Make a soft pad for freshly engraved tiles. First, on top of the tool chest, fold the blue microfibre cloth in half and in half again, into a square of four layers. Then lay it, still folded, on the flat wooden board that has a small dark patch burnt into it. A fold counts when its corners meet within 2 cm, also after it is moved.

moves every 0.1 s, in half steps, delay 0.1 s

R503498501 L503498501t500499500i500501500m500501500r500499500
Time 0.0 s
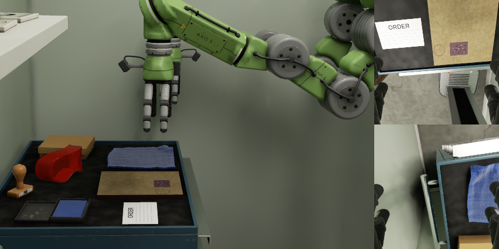C514 R489589715500600500496500400126t518426647i518574647m482574647r482426647e563549710 L485580593500600500504500600126t518574647i518426647m482426647r482574647e558542601

R503502497498492501500t500506500i500494500m500494500r500506500 L504502507502492499500t500494500i500506500m500506500r500494500
R504506492496480499500t500512500i500489500m500489500r500511500e494512500 L506508517504480501500t500488500i500512500m500512500r500488500e496502501
R503508489494472500500t500511500i500489500m500489500r500511500 L504514526506470500500t500489500i500511500m500511500r500489500
R500510487494468502500t500509499i500490499m500490499r500510499 L504516530506468500500t500491500i500511500m500511500r500489500
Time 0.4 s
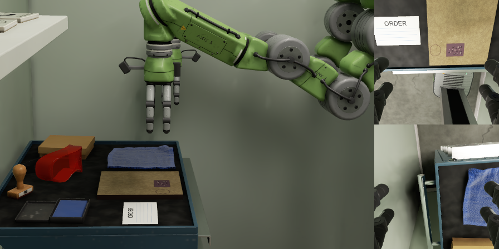C514 R489590713500600498506498400113t518435647i518565647m482565647r482435647e563550710 L485581596500600502494498600113t518565647i518435647m482435647r482565647e559543601

R502514487494468502500t500506500i500489500m500489500r500511500 L505516534506470500500t500494500i500511500m500511500r500489500
R503514484492468501500t500505500i500489500m500489500r500511500 L506518536506470498500t500495500i500511500m500511500r500489500
R503512482492470503500t500505500i500488500m500488500r500512500 L506520538508468497500t500495500i500511500m500511500r500489500
R500514481492470503500t500507500i500489500m500489500r500511500 L505522540508468497500t500493500i500511500m500511500r500489500e504520511
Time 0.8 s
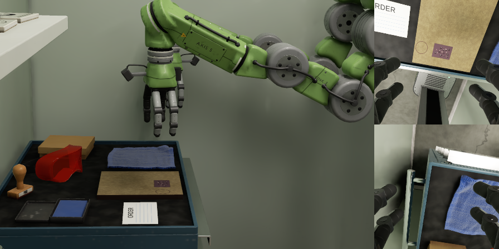C514 R489593710501600493530493405092t518444647i518552647m482552647r482448647e563551710 L486585604500600507470494595091t518556647i518449647m482449647r482551647e559548603

R502516480492470503500t500508500i500489500m500489500r500511500e494502500 L506522544508470497500t500492500i500511500m500511500r500489500e503520514
R502516480493470504500t500508500i500488500m500488500r500512500e497498499 L506522544506470498500t500492500i500511500m500511500r500489500e503522514
R502518480493470504500t500509500i500488500m500488500r500512500e499498498 L507526546506470498500t500491500i500512500m500512500r500488500e503524514
R501516478493468504500t500509500i500488500m500488500r500512500e497496499 L505522547508470497500t500491500i500512500m500512500r500488500e503522514
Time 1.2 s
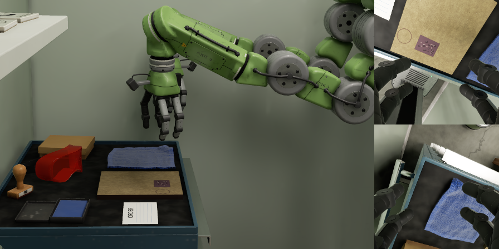C514 R488597705500599488551489415068t518454647i518538647m482538647r482462647e564552709 L487591613500599512449490585068t518546647i518462647m482462647r482538647e560553606

R501518478493468504500t500509500i500488500m500488500r500512500e497496499 L506526549507468496500t500492500i500512500m500512500r500488500e500524513
R501518478494470506500t500511500i500488500m500488500r500512500e497496499 L505524547507468496500t500489500i500512500m500512500r500488500e501522515
R501518478494470506500t500512500i500494500m500494500r500506500e499496498 L506526549509470495500t500488500i500506500m500506500r500494500e503522514
R503518476494470506500t500512500i500495500m500495500r500505500e497496499 L506526549509470495500t500487500i500505500m500505500r500495500e501524515
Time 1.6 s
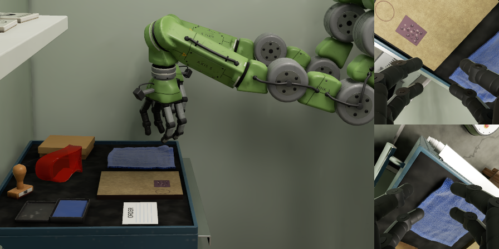C514 R488601701501599483570487430041t518467647i518523647m482523647r482477647e564551708 L487596624500599517430488570042t518534647i518476647m482476647r482524647e561558609

R501518477494470506500t500506500 L505526547507470496500t500494499i500502499m500502499r500498499
R501518478494470506500t500506498i500487496m500487496r500513496 L505526547507470496500t500493498i500513496m500513496r500487496
R501518478492470507500t500503500i500499500m500499500r500501500 L505524547507470496500t500497500i500501500m500501500r500499500
R502518480492470507500t500504499i500496499m500496499r500504499 L507524546508470493500t500496499i500505499m500505499r500495499
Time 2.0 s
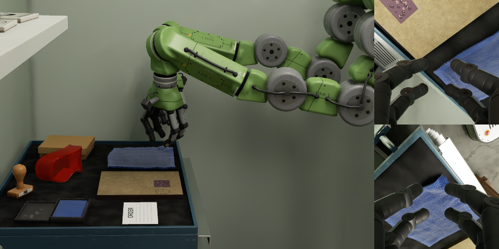C514 R488605696501598478585488448023t518477646i518515645m482515645r482485645e564551707 L488602635499598522415488552023t518523646i518484645m482484645r482516645e562564613

R502516480494470506500t500510497i500489496m500489496r500511496 L506524544508470493500t500489496i500513495m500513495r500487495
R502514480494470508500t500500501i500503501m500503501r500497501 L506522542506470494500t500499500i500499500m500499500r500501500
R502514480492470509500t500499502i500507502m500507502r500493502 L505522540506470492500t500502502i500492502m500492502r500508502
R503516482492472509500t500497502 L504520539508470491500
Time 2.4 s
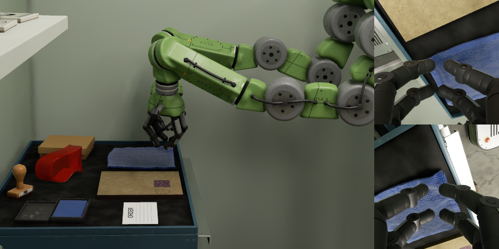C514 R487609691501596474595490470016t518481646i518513645m482513645r482487645e564553707 L488608645499597526405491531013t518517645i518488644m482488644r482512644e562570616

R501514483492472509500 L506518536508470493500
R501512485492470509500 L504516532508470493500i500498501m500498501r500502501
R502510487493470511500 L504516530508470491500
R502510487493472511500 L504514526508470491500
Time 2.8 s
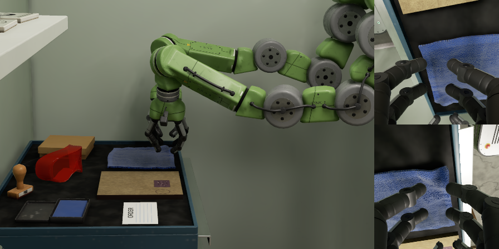C514 R487612688502595469600496492023t518480647i518520647m482520647r482480647e564555706 L489612652499595531400496508024t518520647i518480646m482480646r482520646e562575618

R501508491494480508500 L504508518506478494500
R503502495497490503500 L503502508503490497500
R504498499
hold
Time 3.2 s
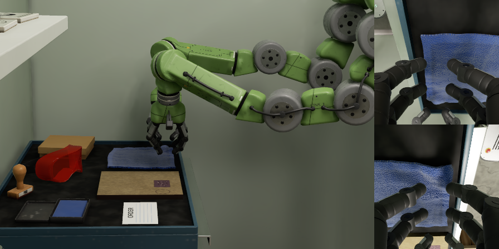C514 R487614686502594466600500505024t518480647i518520647m482520647r482480647e564556706 L489614656498594534400500495025t518520647i518480647m482480647r482520647e562578619

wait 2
L504498499
R506498500 L506498498
hold
R504496499
hold
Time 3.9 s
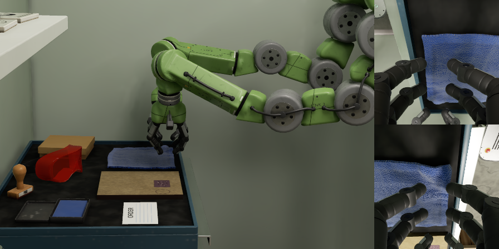C514 R487614686502594466600500505024t518480647i518520647m482520647r482480647e564556706 L489614656498594534400500495025t518520647i518480647m482480647r482520647e563578619

L502498499
R502502499 L504500499
R506514500e500518500 L508512499e498498501
R511522501e500516500 L511522501e506514500
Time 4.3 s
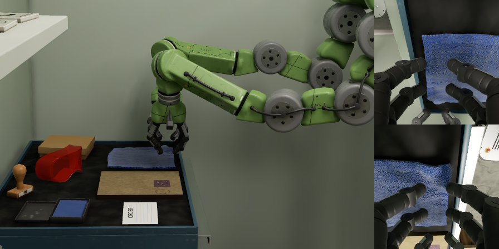C514 R487614686502594466600500505024t518480647i518520647m482520647r482480647e564556706 L489614656498594534400500495025t518520647i518480647m482480647r482520647e563578619

R510514499 L511516501
R506502498
L502498499
hold
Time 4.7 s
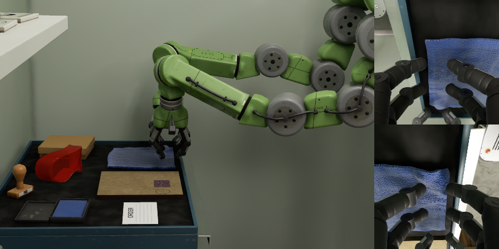C514 R489617686502594466600500505024t518480647i518520647m482520647r482480647e565559706 L491617656498594534400500495025t518520647i518480647m482480647r482520647e564580618

hold
hold
R503502501 L502500499
R503506501 L502506499
R502510499 L504510499
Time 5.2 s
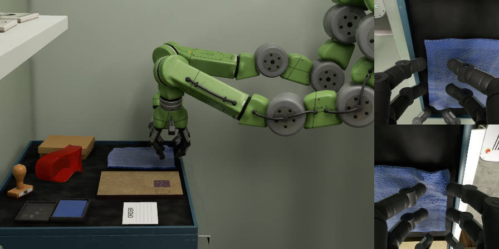C514 R488617686502594466600500505024t518480647i518520647m482520647r482480647e565559706 L491617656498594534400500495025t518520647i518480647m482480647r482520647e564580618

R504510499 L504510499
R504508499 L502510499
R502508499 L502510499
R502510499 L502508499
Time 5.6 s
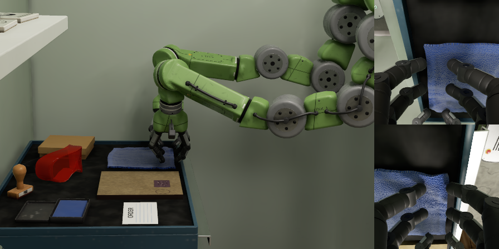C514 R488620686502594466600500505024t518480647i518520647m482520647r482480647e565560706 L491620656498594534400500495025t518520647i518480647m482480647r482520647e565582618

R502510499 L502510499
R504512499 L502510499
R504512499 L502510499
R504510499 L504510499
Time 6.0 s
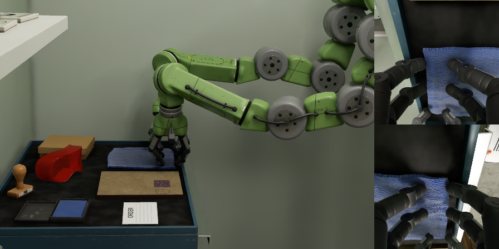C514 R488622686501594466600500505023t518480647i518520647m482520647r482480647e565561706 L491622656498594534400500495024t518520647i518480647m482480647r482520647e565583618

R504512501 L504512499
R502498499 L502498499
R502498499
hold
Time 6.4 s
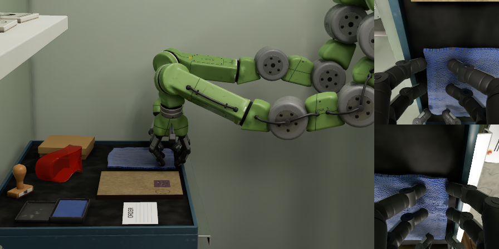C514 R488622686501594466600501505023t518480647i518519646m482520647r482480647e565561706 L491622656498594534400500495024t518520647i518480647m482480647r482520647e565583618

hold
hold
Rt500498500
Rt500504500i500495500m500495500r500505500 Lt500496500i500505500m500505500r500495500
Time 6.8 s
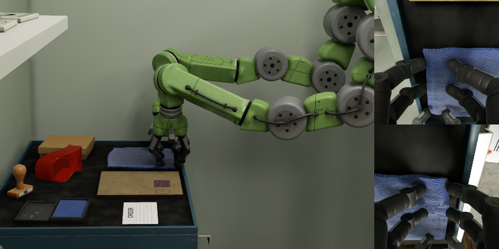C514 R488622686501594466600500505023t518480646i518520647m482520647r482480647e565561706 L491622656498594534400500495024t518520646i518480647m482480647r482520647e565583618

R504504499 L502502499t500495500
Ri500495500m500495500r500505500 Lt500495500i500505500m500505500r500495500
Rt500504500i500495500m500495500r500505500e496508499 Lt500495500i500505500m500505500r500495500
Rt500504500i500495500m500495500r500505500 Lt500495500i500505500m500505500r500495500
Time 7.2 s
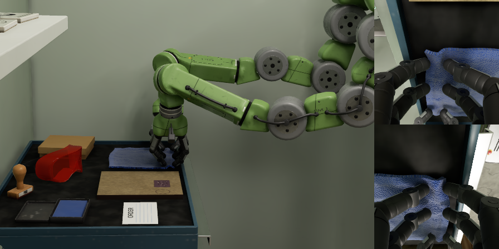C514 R488622686501594466600500505014t518484646i518515647m482515647r482485647e565562706 L491623656498594534400500495014t518515646i518485647m482485647r482515647e565583618

Rt500504500i500495500m500495500r500505500 Lt500495500i500506500m500505500r500495500
Rt500504500i500495500m500495500r500505500 Lt500495500i500506500m500506500r500494500
Rt500504501i500495500m500495500r500505500 Lt500495500i500506499m500506500r500494500
Rt500504501i500494500m500495500r500505500 Lt500495500i500507499m500506500r500494500
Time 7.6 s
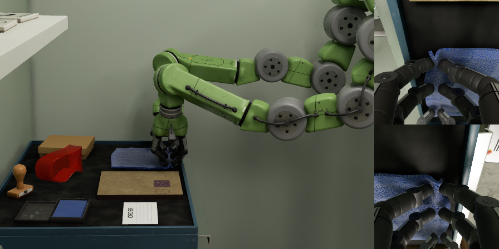C514 R488622686501594466600500505005t518489646i518510647m482509647r482491647e565562706 L491622656498594534400500495004t518509647i518489648m482491647r482509647e565583618

R503504501t500505500i500494500m500494500r500506500 Lt500495500i500507499m500506500r500494500
Rt501501499i500492499m500494500r500506500 Lt500500499i500503498m500507499r500493499
Rt501504499i500495498m500497499r500503499 Lt500492497i500512495m500510496r500490496
R503502501t500514494i500481491m500483491r500517491 L504498501t500482491i500526486m500524486r500476486
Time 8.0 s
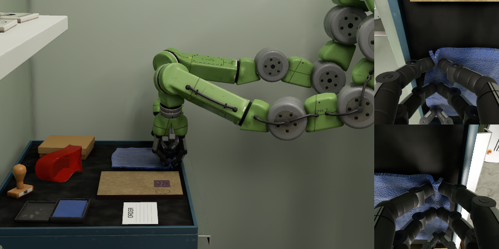C514 R489622686501594466600500505004t518489648i518509648m482506649r482494649e565562706 L491622656498594534400500495003t518509647i518490648m482494648r482506648e565583618

R503492503t500523488i500469481m500470481r500530481 L505488503t501474486i500537477m500535476r500465476
R508484506t500529483i500461473m500463473r500537473 L509482508
R514480510t500526485i500464476m500467477r500533477 L514480510t500476486i500536478m500533478r500467478
R516482510t500519490i500472484m500475485r500525485 L515484508t500475486i500537477m500533477r500467477
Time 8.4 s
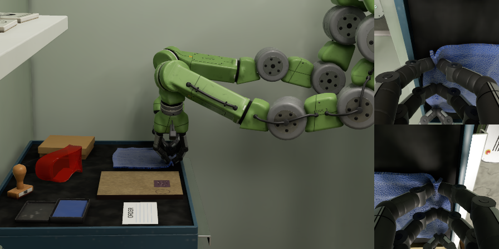C514 R489620687502594466600500505001t518492647i518508648m482505647r482495647e566562707 L492620657498594534400500495001t518507647i518490648m482495647r482505647e565583619

Rt500515493i500477488m500480489r500520489 L509490503m500534477r500466477
Rt500518491i500474485m500476486r500524486 Lt500475485i500538476m500534476r500466476
Rt500521489i500470482m500473483r500527483 Lt500474484i500539475m500535475r500465475
Rt500523487i500467479m500470480r500530480
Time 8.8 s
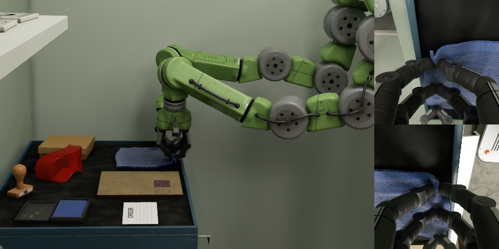C514 R491619687502594465600500505001t518491647i518508648m482505647r482495647e568562707 L493619658498594534400500495001t518507647i518490648m482495647r482505647e566583619

Rt500525485i500464476m500467477r500533477 Lt500473484i500540474m500536474r500464474
Rt500528483i500461473m500464474r500536474
R503492501m500464475r500536475
R503490501 L504494501
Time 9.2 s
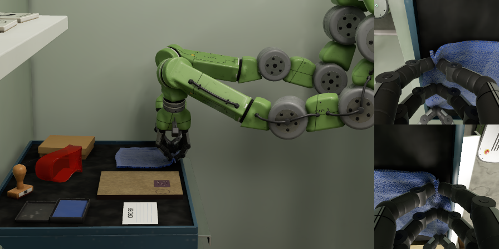C514 R491619687502594465600500505001t518492647i518508648m482505647r482495647e567562707 L493619658498594534400500495001t518507647i518490648m482495647r482505647e566583619

R505486503 L505490503
R506482504 L505488503
R506480504 L507488502
R505476503 L506486500
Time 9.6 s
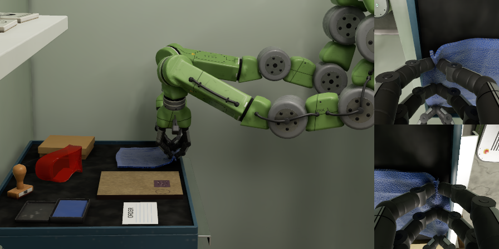C514 R491619688502594465600500505001t518492647i518508648m482505647r482495647e568561707 L493617658498594534400500495001t518507647i518490648m482495647r482505647e566582619

R505472503 L506486500
R505470503 L506486500
R503466503 L506486500
R503468501t500527484 L506486498
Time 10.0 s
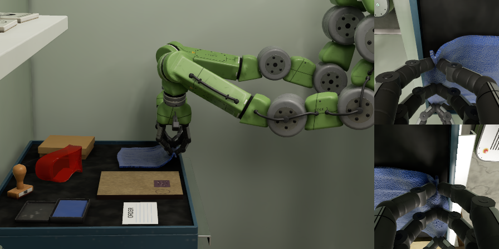C514 R491617688502594465600499505000t518493647i518509649m482505647r482495647e568561707 L493615658498594534400500495001t518507647i518490648m482495647r482505647e566581619

R502468499 L506486498
R502466499 L505486496
R502464499i500459471 L505486496
R504466499
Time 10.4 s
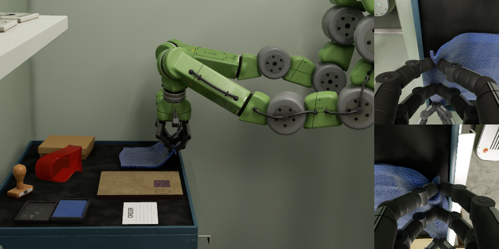C514 R490613688501593464600501505000t518497645i518506648m482505647r482495647e568560707 L493612658499594534400500495001t518507647i518490648m482495647r482505647e566580619

Ri500463473 L504496499
hold
hold
hold
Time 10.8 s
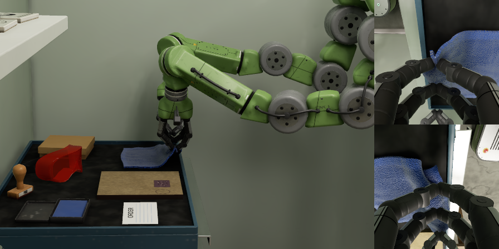C514 R491611688501594466600501505000t518497645i518506648m482505647r482495647e568558707 L494611658498594534400500495001t518507647i518490648m482495647r482505647e565579619

hold
R506500500t500520487i500464475m500466476r500534476 L506496498
Rt500514491i500473482m500474483r500526483
Rt500507496i500482490m500484491r500516491
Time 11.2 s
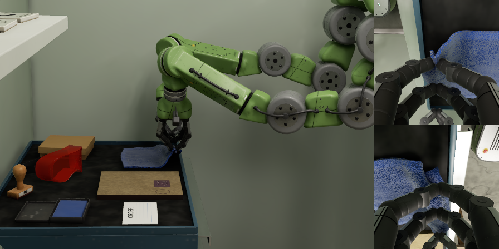C514 R491611688502594466600500505000t518497645i518506648m482505647r482495647e568558707 L493612658498594534400500495001t518507647i518490648m482495647r482505647e565579619

Rt500500499i500493496m500494496r500506496
Rt500498500i500496498m500497498r500503498
hold
Rt500500499i500496498
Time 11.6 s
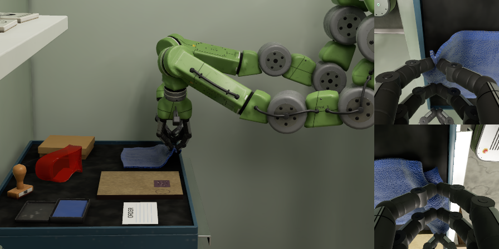C514 R491612688502594466600500505000t518494645i518506647m482506646r482494646e568558707 L493612658498594534400500495001t518507647i518490648m482495647r482505647e565579619

Rm500496498r500504498
R504498499i500497498m500497498r500503498
R501498497500498500500t500493501i500505500m500505500r500495500
R496500495500496500500t500480502i500519501m500520501r500480501
R493500492500494500500t500474502i500528501m500528501r500471501e482506497 Le496496501
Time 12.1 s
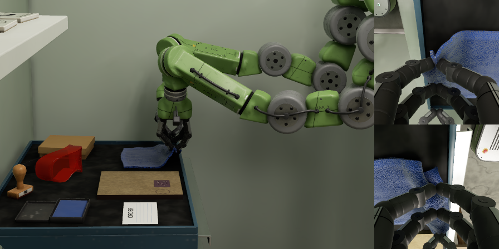C514 R491611688502594466600500505000t518492645i518507647m482507646r482493646e567558707 L493611658498594534400500495001t518507647i518490648m482495647r482505647e565579619

R493498492500494500500t500480500i500523500m500524500r500476500e482508496
R493498492500496500500m500513499r500487499
R491496490501496502500t500497499r500496499
R491498490501494502500t501500500i500501499m500501500
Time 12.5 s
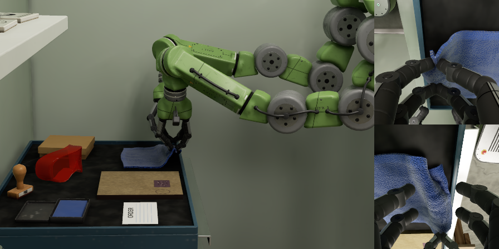C514 R489612686504594466600500509051t518466646i518533647m482534647r482466647e564559707 L493612658498594534400500495001t518507647i518490648m482495647r482505647e565579619

R491498490500494500500t500501500m500499500r500501500
R491500490500496500500
R492500490500496500500
R493500492500494500500
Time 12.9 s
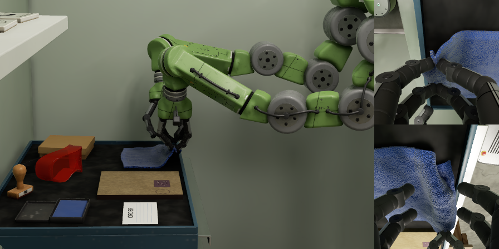C514 R486612684505594466599500513052t518466646i518534647m482535647r482466646e561557706 L493611658498594534400500495001t518507647i518490648m482495647r482505647e565579619

R493498492500494500500m500499500
R493498492500494500500t500501500i500499500r500501500
R496500493m500499500
R499506496501498502500
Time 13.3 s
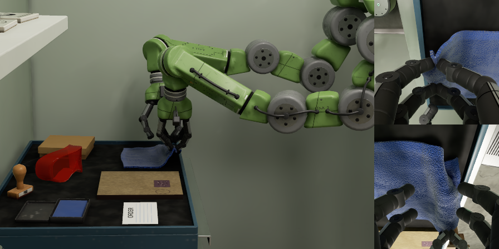C514 R484612682507594466598499518052t518466646i518534646m482534647r482466646e558556705 L493611658498594534400500495001t518507647i518490648m482495647r482505647e565579619

R504514499
R504520501
R503522501
R502520499
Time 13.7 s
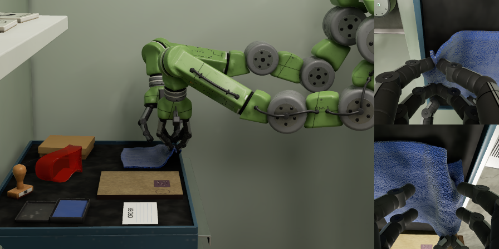C514 R484615682507594467598500519051t518467646i518533646m482534647r482467646e557557705 L493611658498594534400500495001t518507647i518490648m482495647r482505647e565579619

R502516499
R504510499
hold
hold
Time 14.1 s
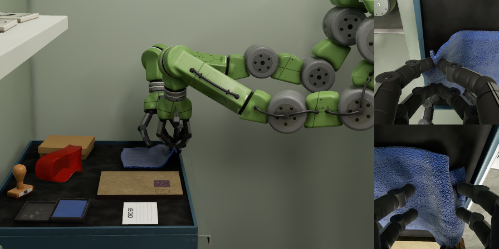C514 R484619682507594467598500519051t518467646i518533646m482534647r482467646e557559705 L493611658498594534400500495001t518507647i518490648m482495647r482505647e565579619

hold
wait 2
R502498499
R500496500
hold
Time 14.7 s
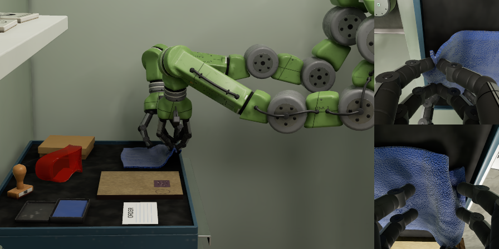C514 R484619682506594467598500519051t518467646i518533646m482534647r482467646e557560704 L493611658498594534400500495001t518507647i518490648m482495647r482505647e565579619

hold
R504498501
hold
R502500499
R502504499
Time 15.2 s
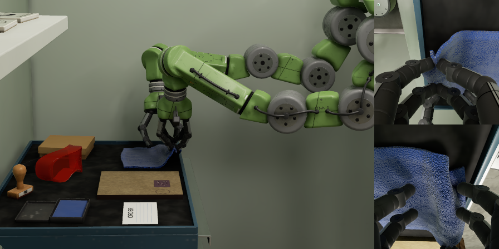C514 R484619682506594467598500519051t518467646i518533646m482534647r482467646e557559705 L493611658498594534400500495001t518507647i518490648m482495647r482505647e565579619

R504508499e496514501 Le496496501
R504510499e496520501 Le498494501
R504510499e496518501 Le498494501
R503508501e494514502 Le498494501
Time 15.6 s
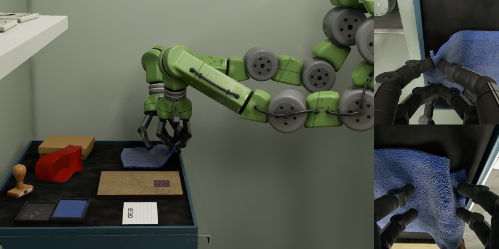C514 R484620682507594467598500519051t518467646i518533646m482534647r482467646e557562705 L493611658498594534400500495001t518507647i518490648m482495647r482505647e565579619

R503510501
R503508501
R504508499
R504510499t500500501
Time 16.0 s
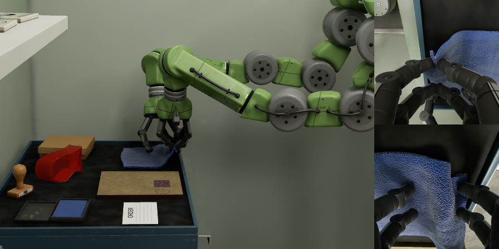C514 R484622682506594467598500519050t518467646i518533646m482534647r482467646e557564705 L493611658498594534400500495001t518507647i518490648m482495647r482505647e566578619

R502498499
hold
R502500499
hold
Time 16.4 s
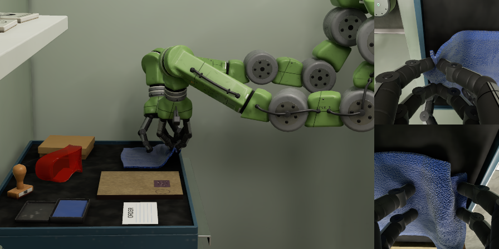C514 R484622682506594467598500518050t518467647i518533646m482534647r482467646e557564704 L493611658498594534400500495001t518507647i518490648m482495647r482505647e565578619

hold
hold
Rt500504500i500497500m500497500r500503500
R504500501t500506500i500495500m500495500r500505500
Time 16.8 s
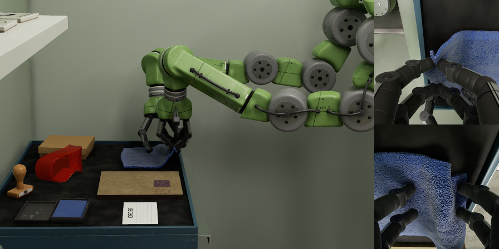C514 R484622682506594467598500519050t518467647i518533646m482534647r482467646e557564705 L493611658498594534400500495001t518507647i518490648m482495647r482505647e565578619

Rm500495500
Rt500506500i500495500m500495500r500505500e496506501
R504500499t500506500i500495500m500495500r500505500
Rt500506500i500495500m500495500r500505500
